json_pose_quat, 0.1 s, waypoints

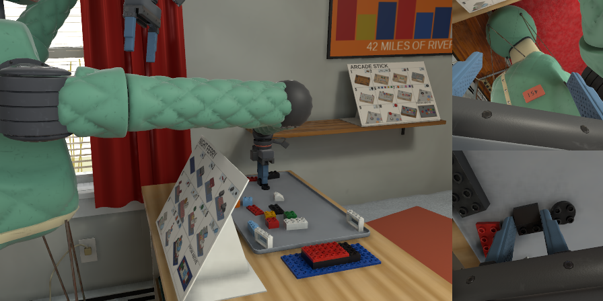R 894 83 827, -1 0 -100, -33 -94 0, 33. L 366 -88 1310, -21 -15 -97, -72 -65 26, 110. Base. Camera -42 -1020 1336, 55 79 -27, 82 -58 -2
{"right": {"position": [0.894, 0.083, 0.827], "rotation": [0.001, 0.986, -0.166, -0.003], "gripper": 0.033}, "left": {"position": [0.366, -0.088, 1.310], "rotation": [0.113, 0.905, -0.404, -0.067], "gripper": 0.110}, "base": [0.000, 0.000, 0.000]}

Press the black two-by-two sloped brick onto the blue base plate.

{"right": {"position": [0.893, 0.081, 0.830], "rotation": [-0.002, 0.986, -0.170, 0.001], "gripper": 0.001}, "left": {"position": [0.363, -0.090, 1.310], "rotation": [0.112, 0.906, -0.403, -0.064]}, "base": [0.000, -0.001, 0.000]}
